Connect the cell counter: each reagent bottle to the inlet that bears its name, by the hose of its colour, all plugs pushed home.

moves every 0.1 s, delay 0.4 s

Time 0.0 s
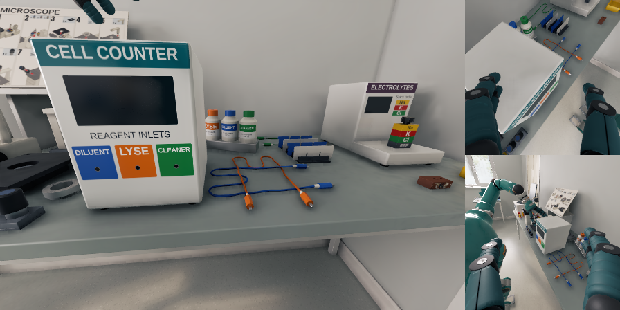C520 R565441270408518536534489593126t500425646i512574647m488574647e632500230 L463477308541574553567515427126t500575645i512426647m488426647e374431241

hold
L498497499500501499500
L494492498500502497500
L489487497501503494500
L484482496501505492500
L481478495501507491500
L480476495501508490500
L481478495501508490500
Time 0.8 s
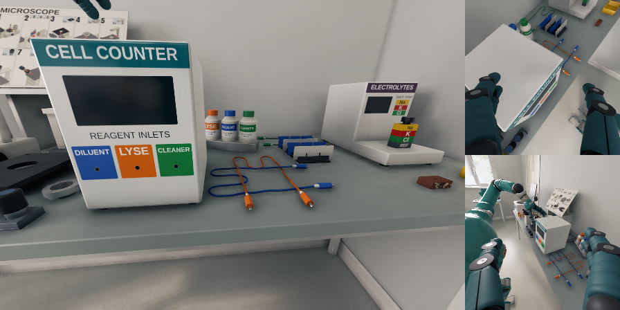C520 R565441270408518536534489593126t500425646i512574647m488574647e632500230 L462475307545573552566513426126t500575645i512426647m488426647e372434240

L482481496500507491500
L485484497500506493500
L489487499500505494500
L493493500
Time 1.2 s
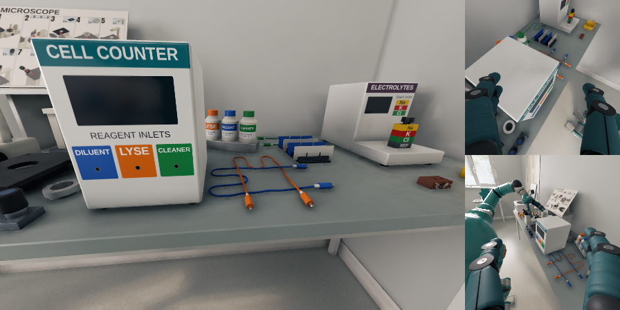C520 R565441270408518536534489593126t500425646i512574647m488574647e632500230 L454465305560564548559506419126t500575645i512426647m488426647e363449235

L497498500500501499500
L500499500
hold
hold
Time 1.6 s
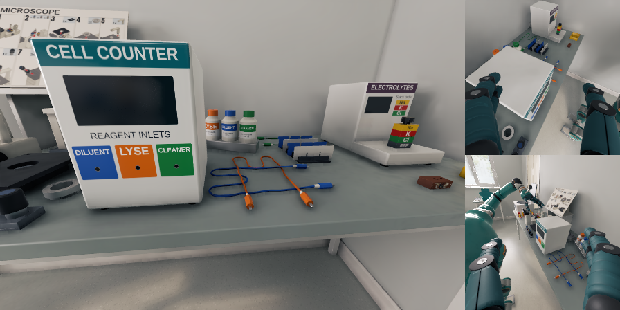C520 R565441270408518536534489593126t500425646i512574647m488574647e632500230 L448459304570558543552500415126t500575645i512426647m488426647e359459233

B500502502
B501508507
B502516514
B503523520
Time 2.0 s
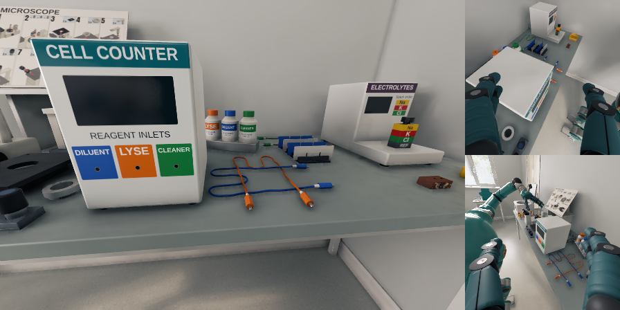C520 R565441270408518536534489593126t500425646i512574647m488574647e632500230 L448458304570557542552500415126t500575645i512426647m488426647e359460233

B503529524
B503532526
B503532527
B503529526
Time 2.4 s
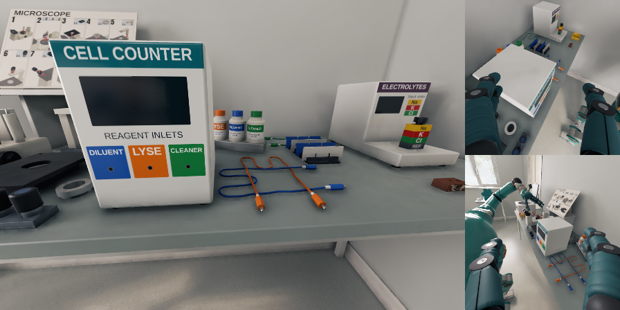C519 R563437276407518533532489594126t500425646i512574647m488574647e632496237 L445454306569558545554500416126t500575645i512426647m488426647e358456233

B502525522
B502520517
B501512511
hold
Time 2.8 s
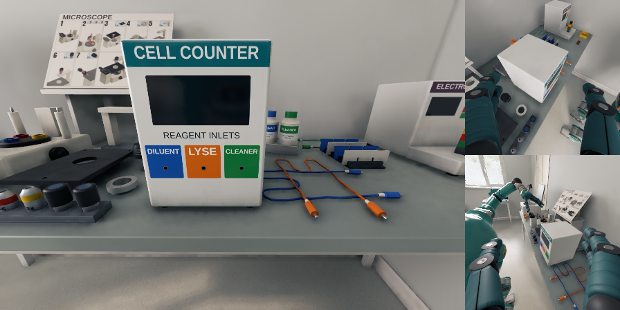C519 R564432276408518534533489594126t500425646i512574647m488574647e634491234 L446449308569557544553500415126t500575645i512426647m488426647e361451237

hold
hold
hold
hold
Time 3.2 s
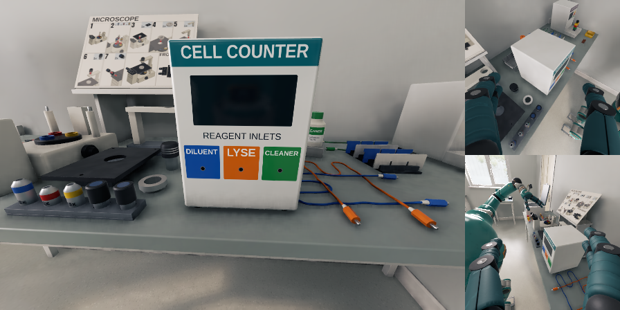C520 R564436276408518535533489594126t500425646i512574647m488574647e633495236 L446454309570557543553500415126t500575645i512426647m488426647e360455237

hold
hold
hold
hold
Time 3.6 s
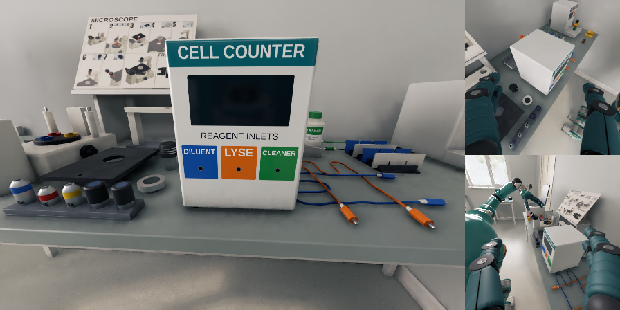C520 R564436276408518535533489594126t500425646i512574647m488574647e632495237 L447454309569557543553500415126t500575645i512426647m488426647e359455237

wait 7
R500501501t500501500i500499500m500499500
R500506503497500500500t500509500i500491500m500491500
R500512507492501499500t500512500i500488500m500488500
R499518512488501498500t500511500i500489500m500489500
R499522516486501498500t500508499i500490499m500490499
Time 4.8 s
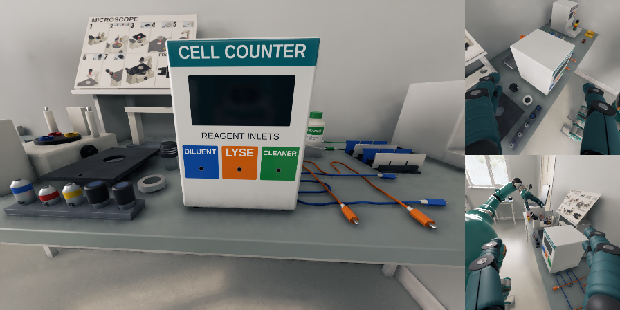C520 R565436276408518535533489594126t500425646i512574647m488574647e632495236 L447454309569557543553500415126t500575645i512426647m488426647e359455237

R498526518484502497500t500507500i500489500m500489500
R497528520483503496500t500506500i500489500m500489500
R497528520482503495500t500506500i500488500m500488500
R497528521482504494500t500507500i500489497m500489497
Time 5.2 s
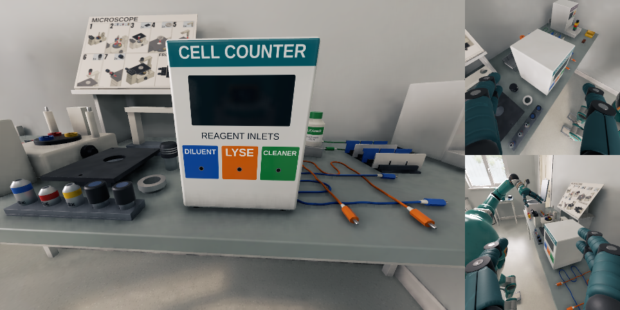C520 R564441279409523533534498594109t500436646i512562647m488562647e633496235 L447454309569557543553500415126t500575645i512426647m488426647e359455237

R498528521483504493500t500507500i500489493m500489493
R498528520484505493500t500508500i500488487m500488487
R500528520484506492500t500509497i500488486m500488486
R501529519485507492500t500509494i500489490m500489490
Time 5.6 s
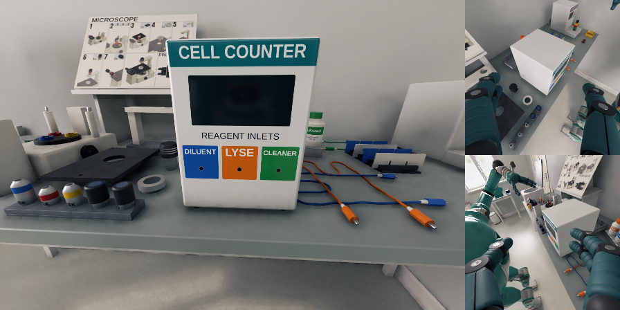C520 R563453287411536529537520591089t500444646i512550647m488550647e634493233 L447454309569557543553500415126t500575645i512426647m488426647e359455237

R502529518485507492500t500509491i500490495m500490495e504474498
R503529517486508491500t500510488i500492499m500492499e503471499
R505529516486509491500t500511489e501475503
R506530515487509491500t500510492e500478504
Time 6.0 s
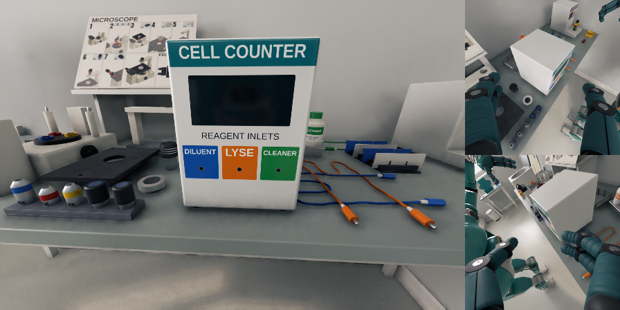C520 R563465296418552523546537580064t500453645i512534635m488534635e636485233 L447454309569557543553500415126t500575645i512426647m488426647e359455237

R507531513487510491500t500508497i500498500m500498500
R508530512488510490500t500506499
R509531510488510490500t500505500
R510531509488511490500
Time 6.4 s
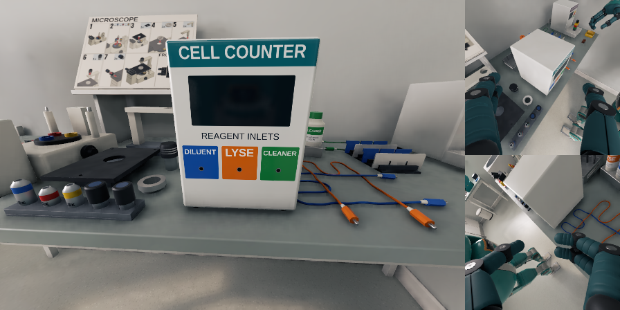C520 R564479303427566519560547565041t500466633i512524631m488524631e637474233 L447454309569558543553500415126t500575645i512426647m488426647e359455237

R510532508489512490500
R510533507489512490500t500501500
R509533506489511490500
R509533506490511489500
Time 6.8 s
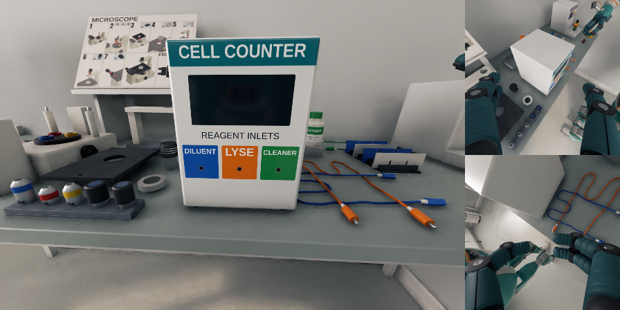C520 R567492308440579514574548546031t500474629i512522631m488522631e636465236 L447453309569557543553500415126t500575645i512426647m488426647e359455237

R509534504491512489500
R509534503491512489500
R508533502491511488500
R507534502491511488500
